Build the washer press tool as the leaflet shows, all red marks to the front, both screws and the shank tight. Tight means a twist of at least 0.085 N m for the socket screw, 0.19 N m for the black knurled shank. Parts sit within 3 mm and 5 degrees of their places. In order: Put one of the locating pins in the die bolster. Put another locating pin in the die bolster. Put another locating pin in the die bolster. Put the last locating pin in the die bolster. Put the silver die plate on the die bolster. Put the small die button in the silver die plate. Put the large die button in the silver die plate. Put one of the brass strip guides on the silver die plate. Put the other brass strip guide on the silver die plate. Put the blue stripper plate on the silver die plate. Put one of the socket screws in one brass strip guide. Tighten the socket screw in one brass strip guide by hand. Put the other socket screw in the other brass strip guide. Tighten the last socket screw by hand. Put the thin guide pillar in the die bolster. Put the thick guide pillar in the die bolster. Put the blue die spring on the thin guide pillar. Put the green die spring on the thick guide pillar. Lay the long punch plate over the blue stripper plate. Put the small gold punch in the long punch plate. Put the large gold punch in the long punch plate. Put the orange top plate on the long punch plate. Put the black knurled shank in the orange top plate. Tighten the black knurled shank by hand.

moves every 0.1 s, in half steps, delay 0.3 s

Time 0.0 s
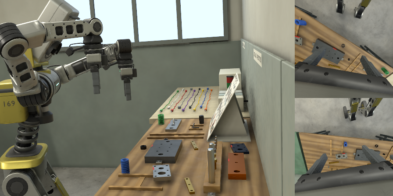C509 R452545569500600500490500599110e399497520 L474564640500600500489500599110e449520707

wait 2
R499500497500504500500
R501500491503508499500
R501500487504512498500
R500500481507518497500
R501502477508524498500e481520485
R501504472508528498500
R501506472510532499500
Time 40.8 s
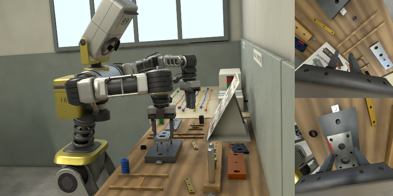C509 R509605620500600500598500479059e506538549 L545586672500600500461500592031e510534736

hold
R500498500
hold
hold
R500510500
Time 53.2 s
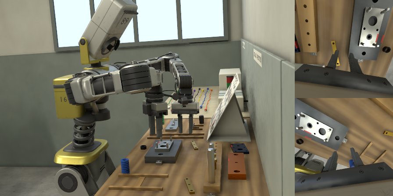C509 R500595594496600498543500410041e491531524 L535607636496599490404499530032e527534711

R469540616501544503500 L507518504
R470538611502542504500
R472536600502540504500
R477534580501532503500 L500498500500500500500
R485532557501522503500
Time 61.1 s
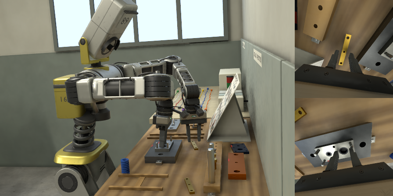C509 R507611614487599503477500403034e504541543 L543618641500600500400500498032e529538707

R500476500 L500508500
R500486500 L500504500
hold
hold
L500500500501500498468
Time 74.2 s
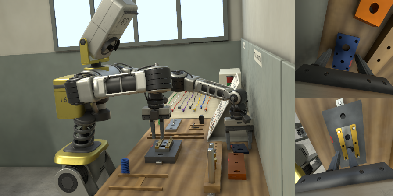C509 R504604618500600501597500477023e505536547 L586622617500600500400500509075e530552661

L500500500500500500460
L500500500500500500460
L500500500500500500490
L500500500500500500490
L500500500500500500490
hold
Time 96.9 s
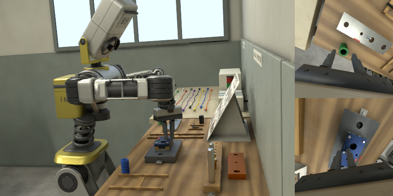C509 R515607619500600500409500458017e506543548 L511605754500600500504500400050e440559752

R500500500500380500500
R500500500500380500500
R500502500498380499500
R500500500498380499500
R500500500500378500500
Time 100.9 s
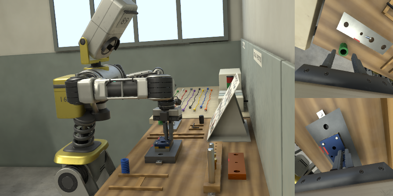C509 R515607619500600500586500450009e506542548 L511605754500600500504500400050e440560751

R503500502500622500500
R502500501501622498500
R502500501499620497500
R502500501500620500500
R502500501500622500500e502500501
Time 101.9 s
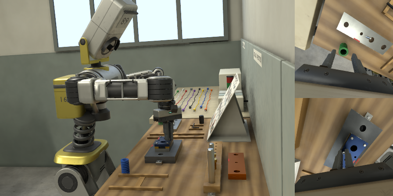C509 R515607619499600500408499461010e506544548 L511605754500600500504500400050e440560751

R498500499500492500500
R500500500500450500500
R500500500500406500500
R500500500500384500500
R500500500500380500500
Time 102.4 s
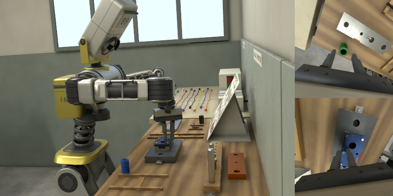C509 R515607619499600500403499476017e506544548 L511605754500600500504500400050e440560751

R500500500500380500500
R500500500500380500500e500490500
R500500500500378500500
R500500500500378500500
R500500500500380500500
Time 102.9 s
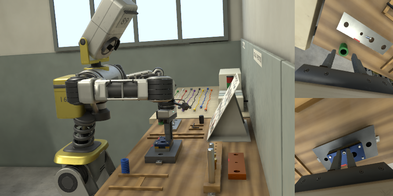C509 R515607619500600499474499404017e506544548 L511605754500600500504500400050e440560751

R501500498500380500500
R501500498500380500500
R500500500500380500500
R500500500500380500500
R500500500500380500500
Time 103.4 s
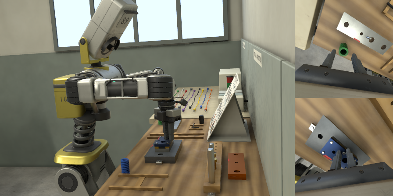C509 R515607619500600500575500434017e506542548 L511605754500600500504500400050e440560751

R500500500500380500500
R500500500500378500500
R500500500500378500500
R500500500500380500500
R500500500500380500500
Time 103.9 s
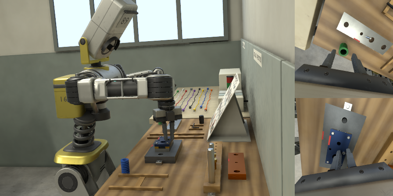C509 R515607619501600500593499537017e506542548 L511605754500600500504500400050e440560751

R500500500499380502500
R500500500499380502500
R499500502500380500500
R500500500500380500500e501492503
R500500500500386500500
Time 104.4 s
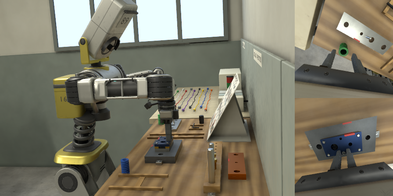C509 R515607619499600500508500600017e506542548 L511605754500600500504500400050e440560751

R502500501500428500500
R500500500500472500500
hold
hold
R500500500500502500483
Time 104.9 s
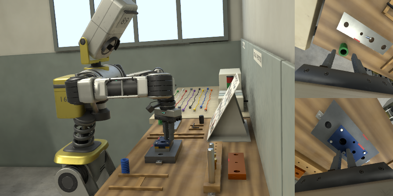C509 R515607619499600500429499570017e506541548 L511605754500600500504500400050e440560751

hold
hold
hold
R500500500500508500500
R500500500500548500500
R500500500500594500500
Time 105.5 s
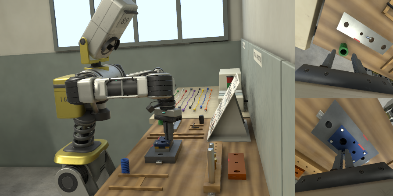C509 R515607619499600500429499570009e506541548 L511605754500600500504500400050e440560751

R499500502500616500500
R499500502500620500500
R499500502500620500500
R499500502500620500500e500496500
R499500502501620498500
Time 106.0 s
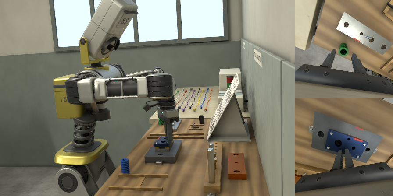C509 R515607619500600500478500598009e506541548 L512605754500600500504500400050e440560751

R499500502501620498500
R501500503502620501500
R501500503502622501500
R501500503501622498500
R501500503501620498500
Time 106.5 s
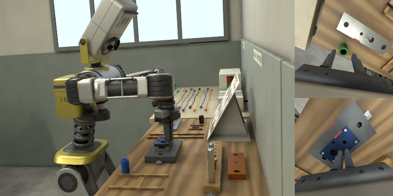C509 R515607619501600500577499564009e506541548 L511605754500600500504500400050e440560751

R501500503501620498500
R501500503501620498500e501498506
R501500503500620500500
R502500501500620500500
R502500501501622498500
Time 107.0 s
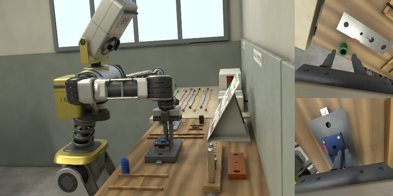C509 R515607619501600500591499459009e506543548 L511605754500600500504500400050e440560751

R502500501501622498500
R502500501501620498500
R502500501500620500500e502500501
R502500501500620500500
R502500501500622500500
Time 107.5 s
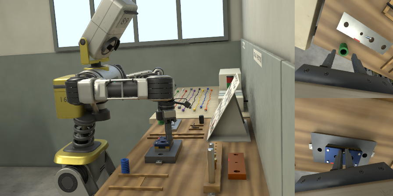C509 R514607619500600499504499400009e506543548 L511605754500600500504500400050e440560751

R502500501501622498500
R502500501501612498510
R500500500500570500508
R500500500500528500500
hold
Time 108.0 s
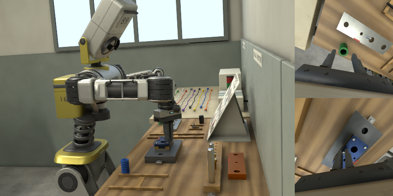C509 R515607619500600500412499452009e506544548 L511605754500600500504500400050e440560751

hold
hold
R500500500500490500500
R500500500500450500500
R500500500500406500500
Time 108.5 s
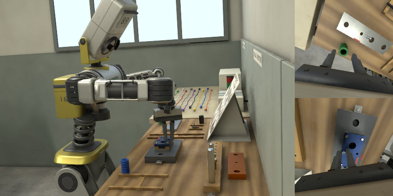C509 R515607619500600500402500482017e506544548 L511605754500600500504500400050e440560751

R500500500500384500500
R500500500500380500500e502490501
R500500500500380500500
R500500500500380500500
R500500500500380500500
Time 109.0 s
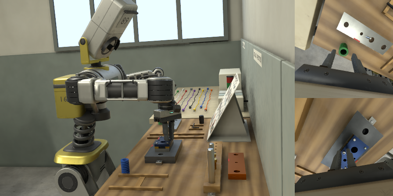C509 R515607619500600500427500432017e506544548 L511605754500600500504500400050e440560751

R500500500500378500500
R500500500500378500500
R500500500500380500500
R500500500500380500500
R500500500500380500500
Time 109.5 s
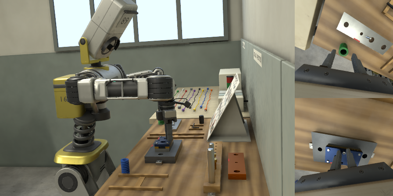C509 R515607619500600500529500404017e506543548 L511605754500600500504500400050e440560751

R500500500500380500500
R500500500500380500500
R500500500500380500500
R500500500500380500500
R500500500500378500500e499492497
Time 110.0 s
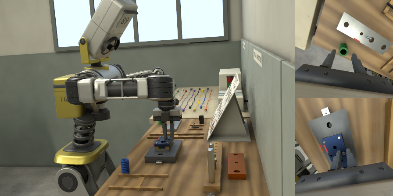C509 R515607619500600500599500483017e506542548 L511605754500600500504500400050e440560751

R500500500500378500500
R500500500500380500500
R500500500500380500500
R500500500500380500500
R500500500500380500500
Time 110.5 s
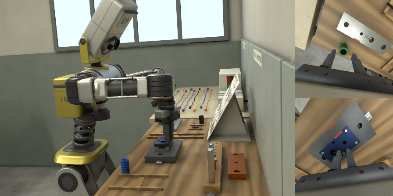C509 R515607619500600501559499581017e506541548 L511605754500600500504500400050e440560751

R500500500499380502500
R500500500500388500483
R500500500500428500500
R500500500500472500500
hold
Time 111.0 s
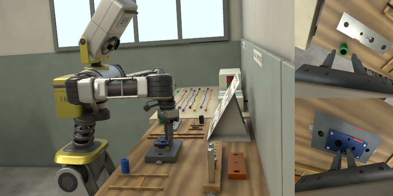C509 R515607619499600500455499589017e506541548 L511605754500600500504500400050e440560751

R500500500500508500500
R500500500500550500500
R500500500500594500500
R499500502500616500500e500496500
R499500502500620500500
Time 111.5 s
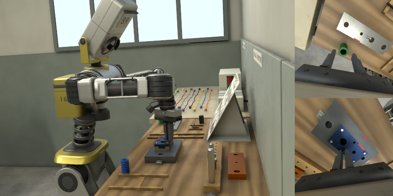C509 R515607619499600500430499572009e506542548 L511605754500600500504500400050e440560751

R499500502500620500500
R499500502500620500500
R499500502500620500500
R501500503500620500500
R501500503500620500500
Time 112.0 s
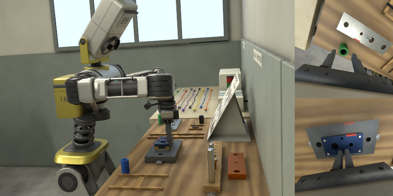C509 R515607619500600501522499598009e506541548 L512605754500600500504500400050e440560751

R501498503501622498500e500496500
R501498503501622498500
R501498503501620498500
R501498503501620498500
R501498503501620498500
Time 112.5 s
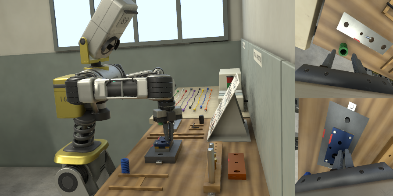C509 R515607619500600500597500524009e506542548 L511605754500600500504500400050e440560751

R501498503501620498500e501498503
R502498501501620498500
R502498501501622498500
R502498501500622500500
R502498501500620500500
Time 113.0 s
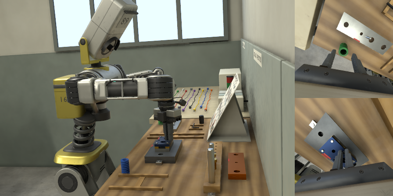C509 R515607619500600499565499424009e506542548 L512605754500600500504500400050e440560751

R502498501501620498500
R502498501501622498500e500498500
R502496501500622500500
R499496502500620500500
R499498502500614500500
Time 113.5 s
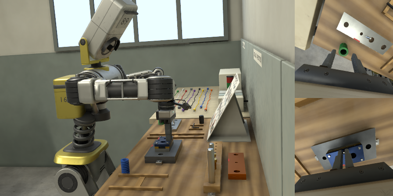C509 R515607619500600499461499408008e506543548 L512605754500600500504500400050e440560751

R501498503500574500500
hold
hold
hold
R500498500501500498510
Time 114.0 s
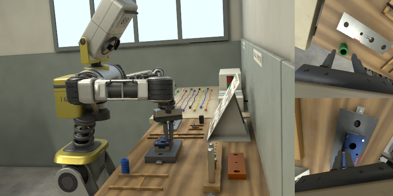C509 R515607619499600499402499479009e506544549 L511605754500600500504500400050e440560751

R500498500501500498508
R500500500500500500500
R500500500
R500496500
R498488499
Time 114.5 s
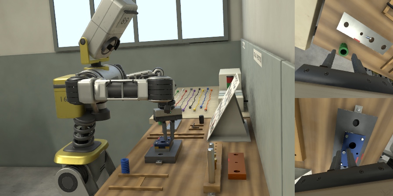C509 R515607619500600500402500481017e506544548 L511605754500600500504500400050e440560751

R503482495500492500500
R510480488500478500500
R522482476500460500507
R531486465500438500500
R538490458500424500500
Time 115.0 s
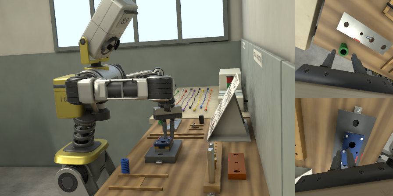C509 R515605619500600500402500479017e506543548 L511605754500600500504500400050e440560751

R542494456500416500500
R543496454500412500500
R542498453500412500500
R542500453500412500500
R542502453500412500500
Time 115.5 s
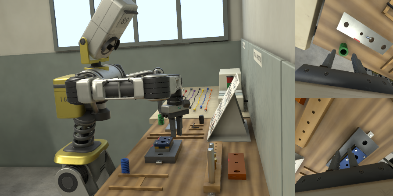C509 R523601610500600500429500430024e503541541 L511605754500600500504500400050e440560751

R544504452500412500500
R544506452498412499500
R543506454498412499500
R542506453500410500500
R542506453500410500500
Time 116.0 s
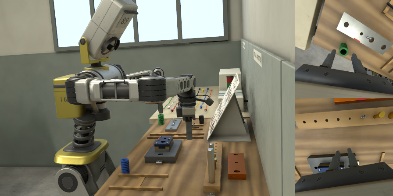C509 R535601597500600500502500400024e500542535 L511605754500600500504500400050e440560751

R542506453500412500500
R542506456500416500500
R537508460500422500500
R530510467500436500500
R521510478500456500500
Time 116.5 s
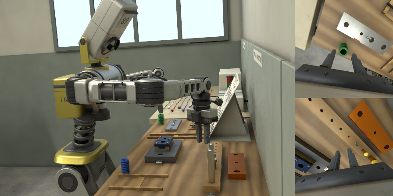C509 R546603585500600500574500432024e498543532 L511605754500600500504500400050e440560751

R512510489500474500500
R505510496
R501508498
hold
hold
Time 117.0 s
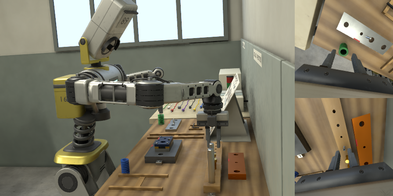C509 R553606577500600500597500476024e498545532 L511605754500600500504500400050e440560751

hold
R500512500
R498522499
R498522499
R500514500e498500499
R500508500e500496500
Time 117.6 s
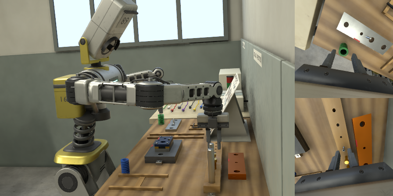C509 R554607577500600500597500477024e498546532 L511605754500600500504500400050e440560751

R500506500
hold
hold
R500500500500500500476
hold
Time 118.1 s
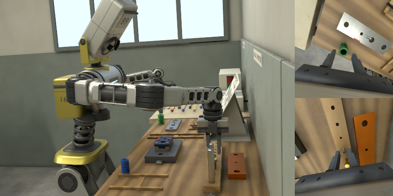C509 R553611577500600500597500477024e498547532 L511605754500600500504500400050e440560751

hold
hold
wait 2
R500476500
R499452502500498500500
R492446509500486500500
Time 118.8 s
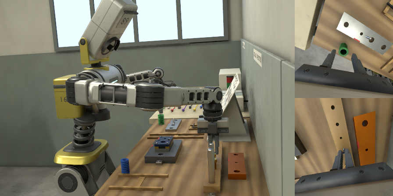C509 R553612577500600500597500477009e498547532 L511605754500600500504500400050e440560751

R482456517500468500500
R471464527500446500500
R461470535500428500500
R454476542500418500500
R452480543499412502500
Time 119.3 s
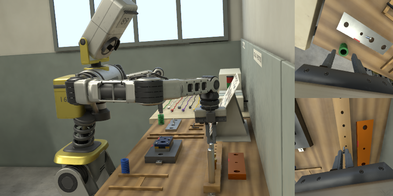C509 R551601579500600500600500493009e497542531 L512605754500600500504500400050e440560751

R450482544499410502500
R452484545500410500500
R452486545500410500500
R450488544501410503500
R450490544501412503500
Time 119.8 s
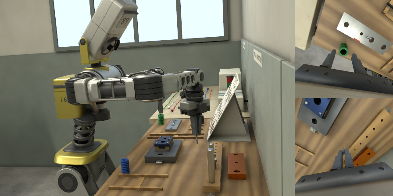C509 R538595590500600500575500566009e497539531 L511605754500600500504500400050e440560751

R452492545500412500500e509490515
R452494545500410500500
R450494544499410502500
R452496543499410502500
R453498544500410500500
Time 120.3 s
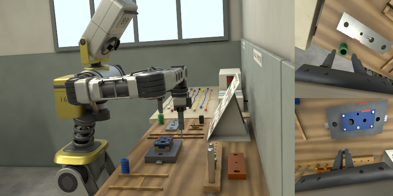C509 R525592602501600500502500600009e499538534 L511605754500600500504500400050e440560751

R452502545500410500500
R452506545500412500500
R455508540500418500500
R461512535501428503500
R471518527501446503500
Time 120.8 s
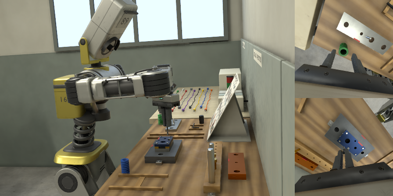C509 R512591614501600500427501569009e503538542 L511605754500600500504500400050e440560751

R482522517500466500500
R490518508501484498500
R496510502
R500504500500500500500
hold
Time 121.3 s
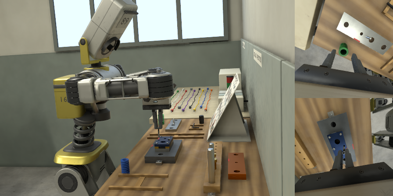C509 R504596622500600500403500524009e506541549 L512605754500600500504500400050e440560751

hold
R501504498
R501508498
R501510498
R501510498
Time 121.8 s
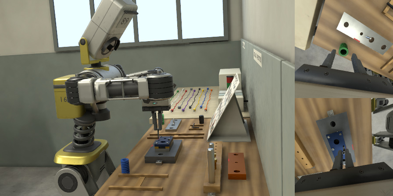C509 R504597622500600500403500524009e507542550 L511605754500600500504500400050e440560751

hold
R500502500
hold
hold
R499514502
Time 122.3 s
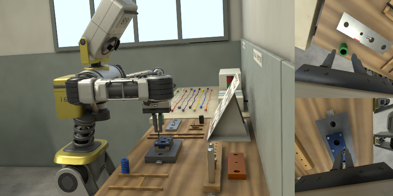C509 R504599621500600500403500524009e506543549 L511605754500600500504500400050e440560751

R499528502
R500534500
R500532500
R500522500
R500512500
hold
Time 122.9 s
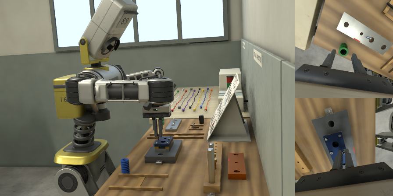C509 R504604622500600500403500524009e507545550 L511605754500600500504500400050e440560751

R500502500
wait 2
R500502500500548500500
R500500500500598500500
R500500500500618500500
R500500500500618500500e500502500
